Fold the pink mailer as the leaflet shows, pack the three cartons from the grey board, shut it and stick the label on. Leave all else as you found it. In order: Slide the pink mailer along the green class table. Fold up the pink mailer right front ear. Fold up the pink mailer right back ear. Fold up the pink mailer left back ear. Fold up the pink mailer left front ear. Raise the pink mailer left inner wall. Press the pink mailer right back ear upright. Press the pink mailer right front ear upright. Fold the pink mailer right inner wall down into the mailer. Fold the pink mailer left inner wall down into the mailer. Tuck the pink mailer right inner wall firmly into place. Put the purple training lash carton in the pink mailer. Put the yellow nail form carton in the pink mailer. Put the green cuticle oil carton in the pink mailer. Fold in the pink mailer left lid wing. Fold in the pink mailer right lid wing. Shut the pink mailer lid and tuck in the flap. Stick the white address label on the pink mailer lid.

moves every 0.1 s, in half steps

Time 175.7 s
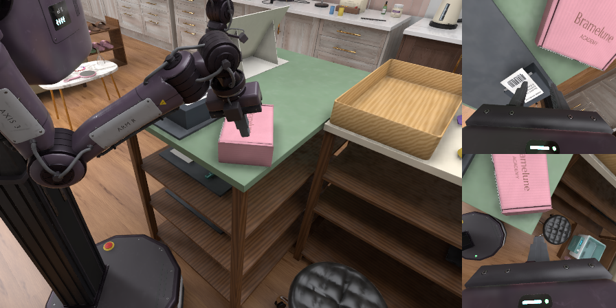C537 R510595395528594522596475485000e418585358 L483597476482596480507481402046e437500523

L475480545469590492500
L475480545467588490500e482488506
L477488544467582490500
L481518535475564492500e504512501
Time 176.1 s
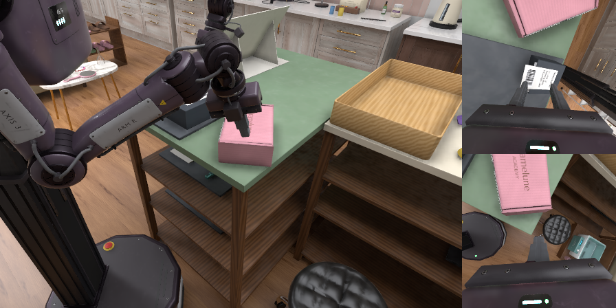C537 R510595395528594522596475485000e419585358 L478595486473592471448461425046e432498525

L487546521483542494500e515528498
L492538508492520498500e513522499
L498512501498506500500
hold
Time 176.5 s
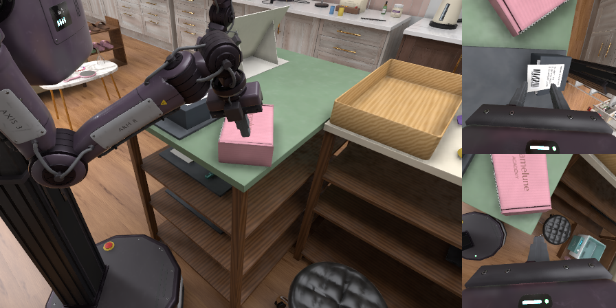C537 R511595395528594522596475485000e419585358 L477602488470590469437457435046e433502525

hold
L495522495500498498500
L493544494e509530498
L491546494502498500500
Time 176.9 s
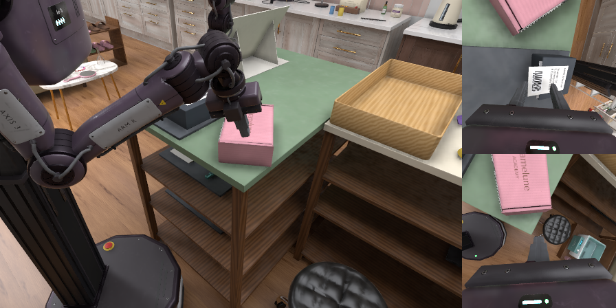C537 R510595395528594522596475485000e419585358 L476608488471591469438458434046e434505525

L491536494
L492526492e504522501
L492516490
L492502492
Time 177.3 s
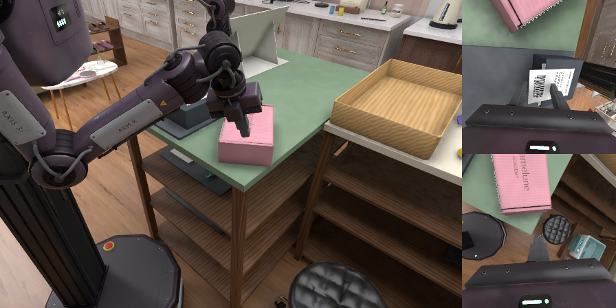C537 R511595395528594522596475485000e419586358 L475613486471591470438458434046e434510525

L497488495
L499482498
L497482497
L493484494
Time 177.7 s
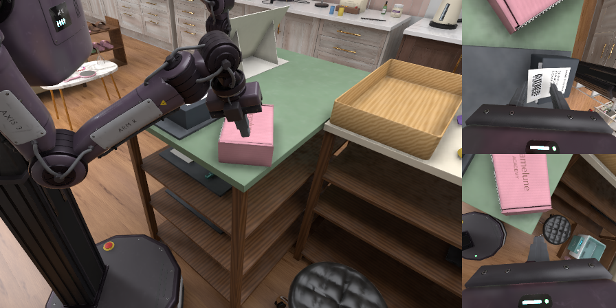C537 R511595395528594522596475485000e419586358 L475610486471591470438458434046e433509526

L492486492500500500460
L493490494500500500460
L497496497500500500460
hold
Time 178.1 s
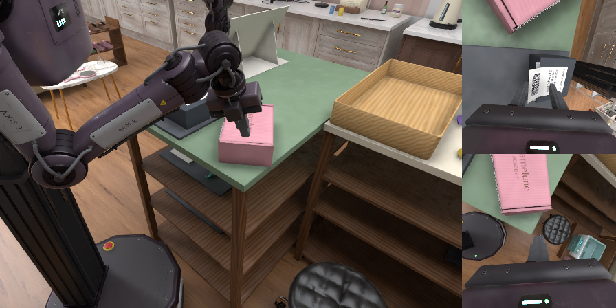C537 R511595395528594522596475485000e419586358 L475608486472591470438459433035e432508527

L497500497500500500460
L491504494498500501472
L495502495
hold
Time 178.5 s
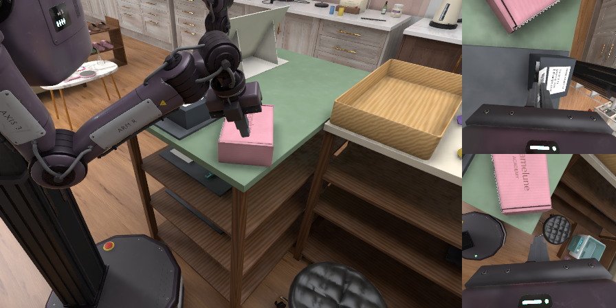C537 R510595395528594522596475485000e419586358 L474608485471591469438458434004e432509527

hold
hold
hold
hold
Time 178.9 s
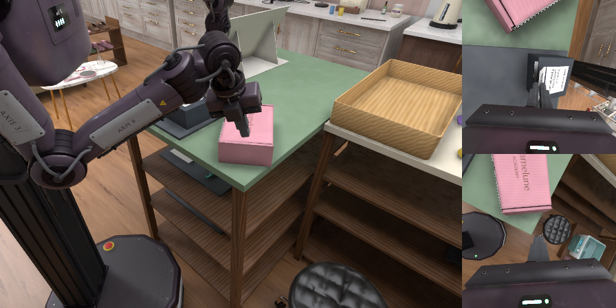C537 R510595395528594522596475485000e419586358 L474608485470590468438456434003e432509526

hold
hold
L492498492
L484490482
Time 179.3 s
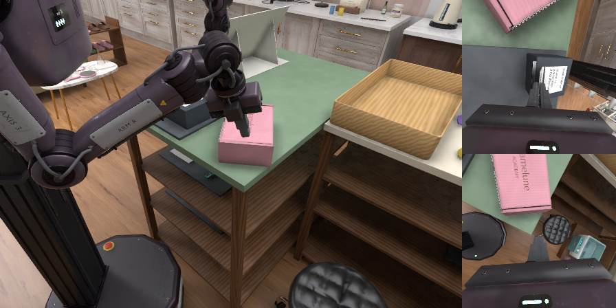C537 R511595395528594522596475485000e419586358 L473607484470590468438457434000e431508527

L479488478
L476484473
L476470473
L476458473
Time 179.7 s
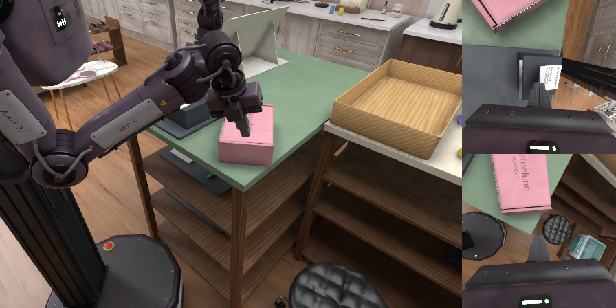C537 R511595395528594522596475485000e419586358 L468602479471591469438458434000e427508528

L475454475
L477454476502500499500
L477450476505500495500
L480444474511498490500
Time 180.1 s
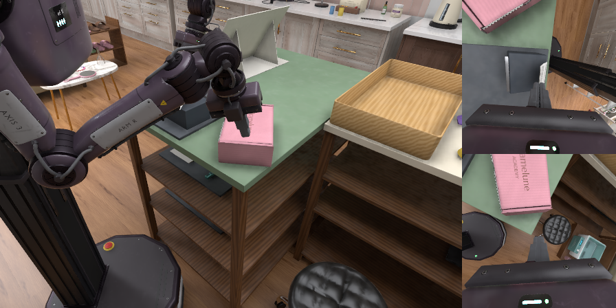C537 R511595395528594522596475485000e419586358 L464592474474593472437462432000e422507530

L491444471516488483500
L506452467520472478500
L530476462513450479500
L551498459505430479500e504494499
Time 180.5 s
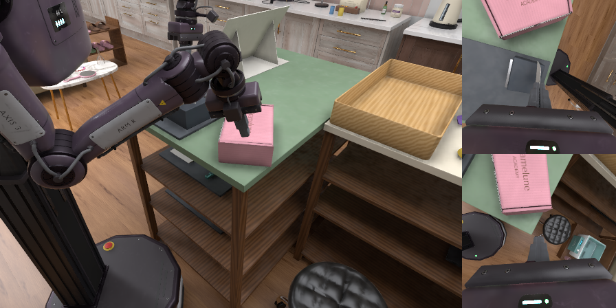C537 R510595395528594522596475485000e419586358 L468584467496598479455480413000e418506531

L559508459501422480500
R508502502501500494500 L561510459499420479500
R550510514501502471500 L562510458491422479500
R593518531499506446500 L562510456483424477500
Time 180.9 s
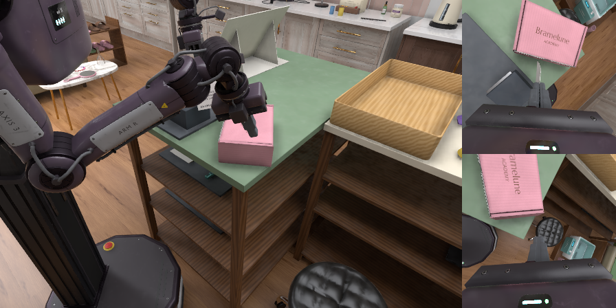C537 R518596398542588521591461484000e419586356 L482586458524595481510479403000e423505530

R612520540499506436500 L562508458477424476500e530502489
R606518536501506438500e558486413 L562508458475424477500e539502485
R564510518501504461500e536486453 L561508459471426476500
R520502503502500484500e510494484 L561508459467428475500
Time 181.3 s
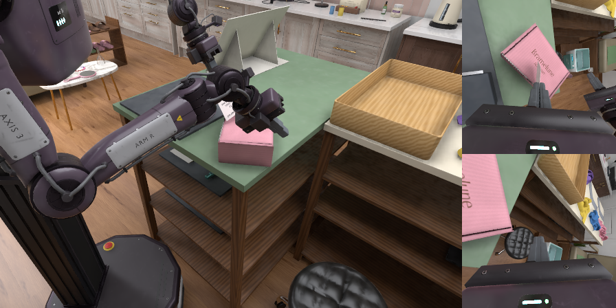C537 R537600404570569519571433481000e429584339 L496588449550585484554455429000e431506527

L559506461461432476500
L558504458455436475500
L559504461453436472500
L556506464457442475500
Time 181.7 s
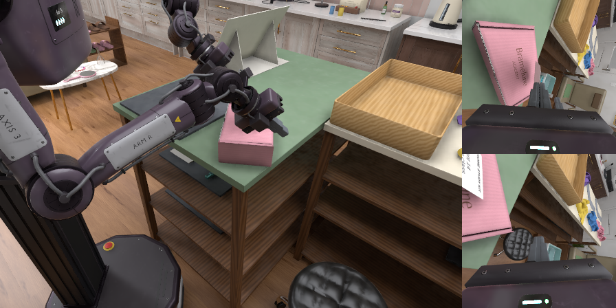C537 R536600404571568520571432481000e429584338 L510589441572568488566427480000e440513522

L534504478475464486500
L510500492491488494500
L498498500499498498500
L496500501e505494495
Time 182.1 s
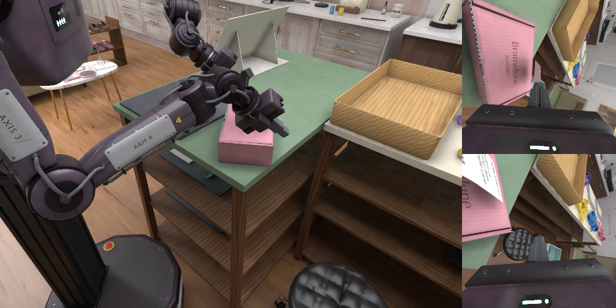C537 R536600404571568520571432481000e429584338 L513590439576564491564423493000e444517520

hold
hold
hold
hold
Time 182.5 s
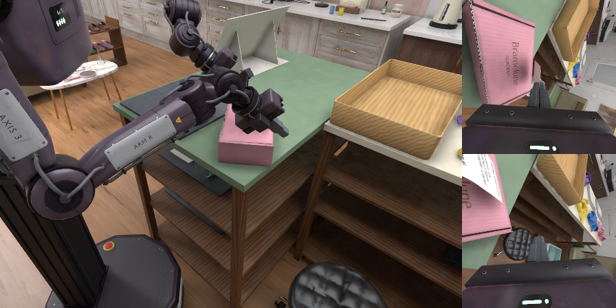C537 R536600404571568520571432481000e429584338 L513590439576564491564423493000e445516519

L499498498
R496496499
L499500498
R499498498
hold
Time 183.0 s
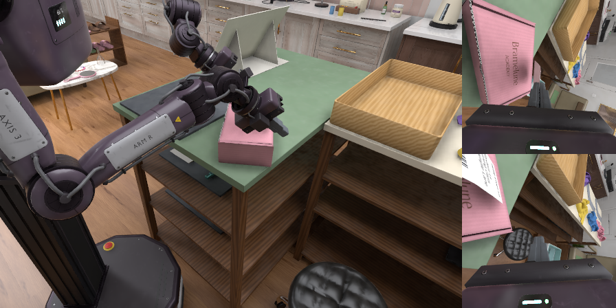C537 R536600404571568520571432481000e429584338 L513590439576564491564423493000e445516519

hold
L498516500
L498532500
Re517490480 L498524500
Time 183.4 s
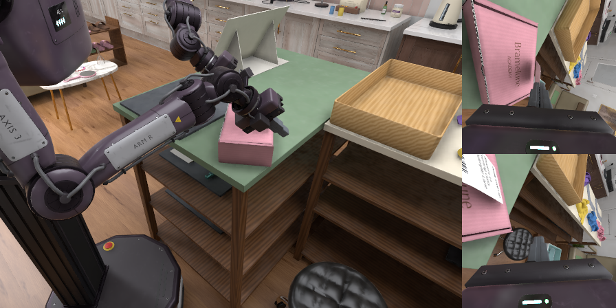C537 R536600404571568520571432481000e429584338 L513594439576564491564423493000e445517519

Re535482457
Re540478454
Re539474458
Re540470462
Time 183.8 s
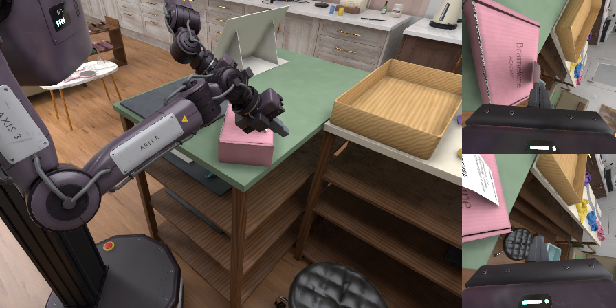C537 R536600404571568519571432481000e437579327 L513595439576564491564423493000e445517519

R498498500e542468465
Re543466469
Re542464471
Re543460476
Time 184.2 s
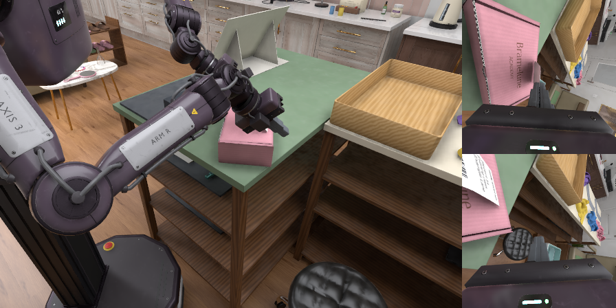C537 R536600404571568519570432481000e446571319 L513595439576564491564423493000e445517519

Re545456478
Re544452482
R497500505499500504500e540460495 L496500499
R490502531497498520500e528502552 L490510500
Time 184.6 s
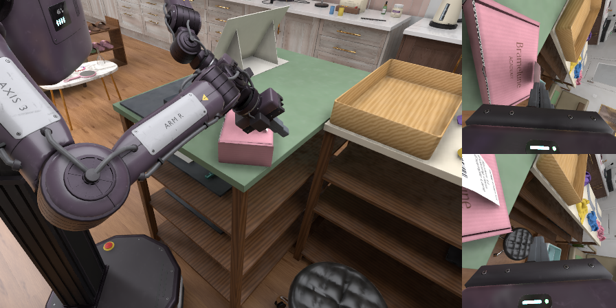C537 R536600404570568519571432481000e456561315 L513595439576564491564423493000e445517519

R482506557497498538500e514542619 L484520500
R477510570497498547500e513540658 L481524503
R473512576494498550500e531500666 L480526505
R473510578493496552500e542460663 L479526503
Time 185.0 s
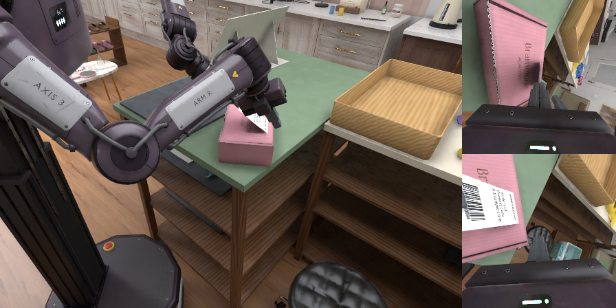C537 R533602419545588518589458484000e460566345 L509600440576564491564423493000e445518518

R473504569494496548500 L482524500e498516500
R473504559495496544500e528430612 L484522498e496522501
R475506552496496540500e528420589 L484522498e498520501
R475516545496496534500 L486524499e499520498
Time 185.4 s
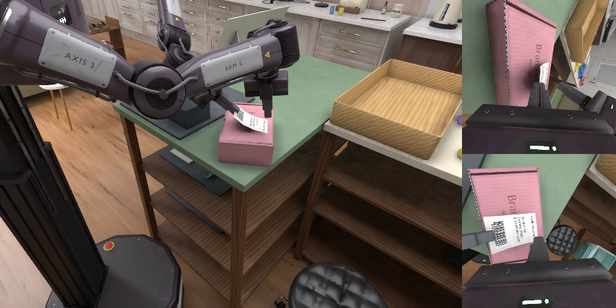C537 R528604433511598515599490488000e467551371 L506606440576564491564423493000e445522518

R483536527497498520500 L486532499e499526496
R491550510498500508500 L488532499e499526496
R496548501 L492518498
R497538497
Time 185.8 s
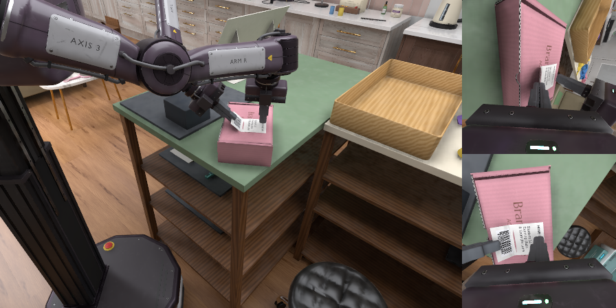C537 R526613438501599513599500489000e468547375 L504612440576564491564423493000e445526517

R497526495
R497514495
R497512495
hold
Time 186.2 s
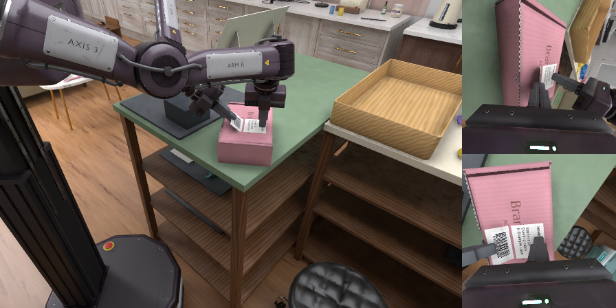C537 R526615438502599513599499489000e467547375 L504612440576564491563423493000e445526517

hold
L496498499500500500512
hold
hold
hold
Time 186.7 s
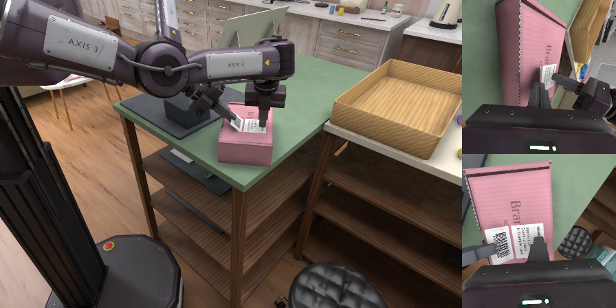C537 R526615438502599513599499489000e467547375 L504612440577564491563423493000e445526517

hold
hold
L490492500
L475478500e475502517
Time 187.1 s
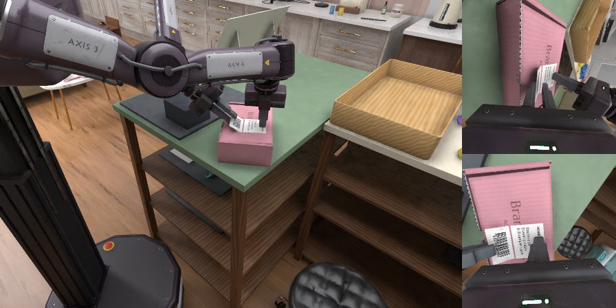C537 R526615438502599513599499489000e467547375 L504611440576564491563423493012e445526518

R495506495 L466468504500500500504e458506527
R491496496502502500500 L463462516e444502534
R478488499 L466456529500500500512e433492539
R458488502e493514496 L472452549e413472545
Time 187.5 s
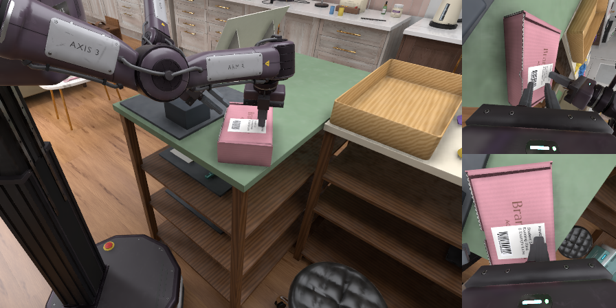C537 R524615438502599514599500488000e466549374 L497603444576564491564423493028e433526525

R452496503e495510495 L477458550
R469500499e507492496 L487476528
Re519472497
R503498495e523466497
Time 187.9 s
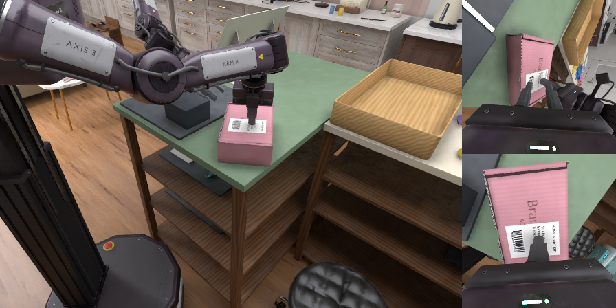C537 R518614439503599514599499488000e466550372 L493597452576564491564423493028e421522530

Re528456495
Re523460497
Re518466500
Re516468502
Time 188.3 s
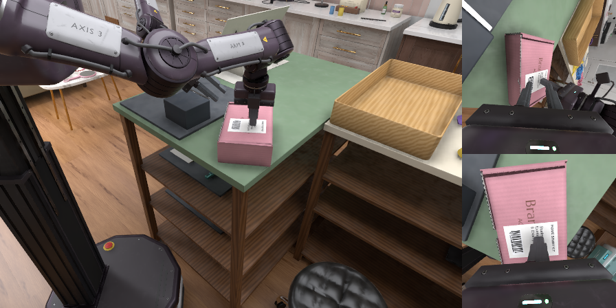C537 R518615439502599514599500488000e472543370 L494598451576564491564423493028e421522530

Re514468503
Re513466505
Re513466505
Re511468507
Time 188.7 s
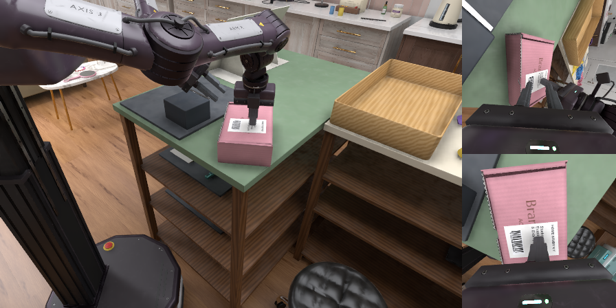C537 R518615439502599514599500488000e475536370 L494598451576564491564423493028e421522530

Re509468504
Re508468508
Re506470508
Re506468510
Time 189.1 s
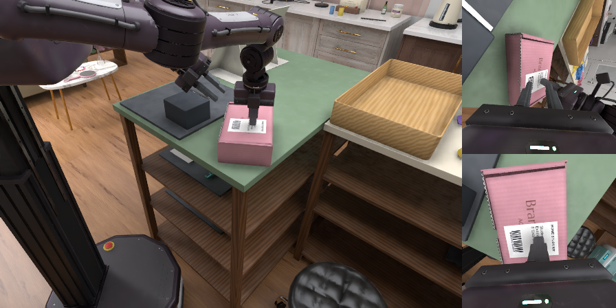C537 R518614439502599514599500488000e477529369 L494598451576564491564423493028e421522530

Re505468512 L498496501500500500512
R496508499500500500500 L491480527
R494516499 L484464550
R490502498 L484470539
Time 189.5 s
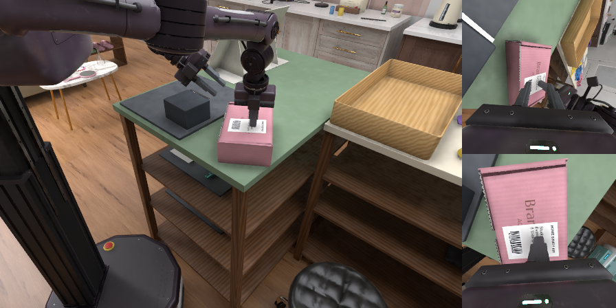C537 R519616439502599514599500488000e477526370 L493593457576564491564423493040e411518532

R486488499
R473486500
R459496500e506496483
R465510500
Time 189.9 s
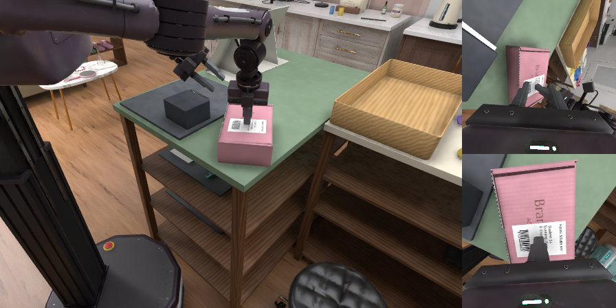C537 R513615440502599514599500488000e479525367 L492592459576564491564423493040e408517533

R484516500 L494498499
R492502500
R490486500
R473486502
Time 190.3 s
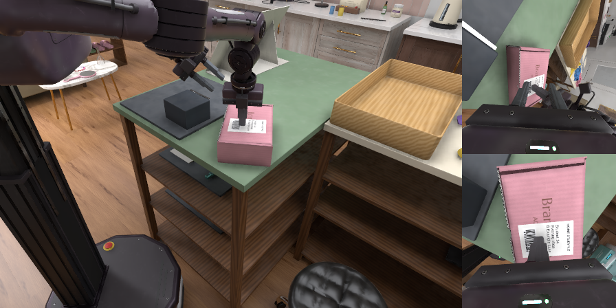C537 R510615440502599514599500488000e479525366 L492592459576564491564423493040e407517533

R454496503
R463510501
R484514498500500500510
R496474491500500500508
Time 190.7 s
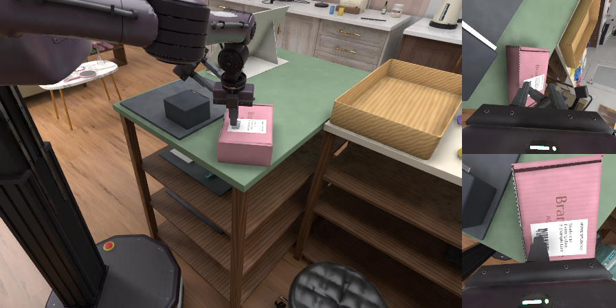C537 R504616441502599514599500488000e479527364 L492592459576564491564423493040e407517533

R495424480502500500528
R492406459506500499500e520446437
R486410439508500500540e517430416
R481414427508500500540e507422413 Le502500500
